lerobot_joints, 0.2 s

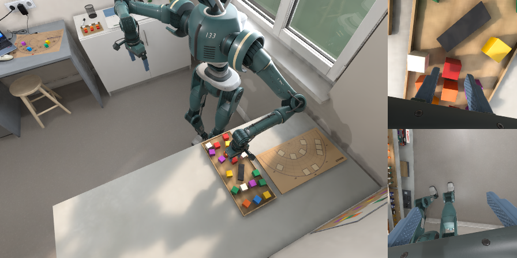R joints 103 62 -87 127 -76 98 -114, 348 -229 355, 0 0 -100, 0 -100 0, 110. L joints -19 58 0 112 53 -84 91, 301 412 61, 0 0 -100, 96 -29 0, 42. Torso joints 484. Base. Camera 763 606 1050, -37 -40 -83, -70 72 -3
{"right_j1.pos": 103.0, "right_j2.pos": 61.7, "right_j3.pos": -86.9, "right_j4.pos": 126.8, "right_j5.pos": -76.2, "right_j6.pos": 97.8, "right_j7.pos": -113.8, "right_grip.pos": 100, "left_j1.pos": -19.0, "left_j2.pos": 57.6, "left_j3.pos": -0.2, "left_j4.pos": 111.7, "left_j5.pos": 53.4, "left_j6.pos": -83.5, "left_j7.pos": 91.3, "left_grip.pos": 39, "t1.pos": 484.5, "forward.pos": 0.0, "left.pos": 0.0, "turn_left.pos": 0.0}

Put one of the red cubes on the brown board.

{"right_j1.pos": 103.0, "right_j2.pos": 61.7, "right_j3.pos": -86.9, "right_j4.pos": 126.7, "right_j5.pos": -76.2, "right_j6.pos": 97.8, "right_j7.pos": -113.9, "right_grip.pos": 100, "left_j1.pos": -19.0, "left_j2.pos": 57.7, "left_j3.pos": -0.3, "left_j4.pos": 111.6, "left_j5.pos": 53.5, "left_j6.pos": -83.1, "left_j7.pos": 91.2, "left_grip.pos": 39, "t1.pos": 484.1, "forward.pos": 0.3, "left.pos": -0.1, "turn_left.pos": 0.0}
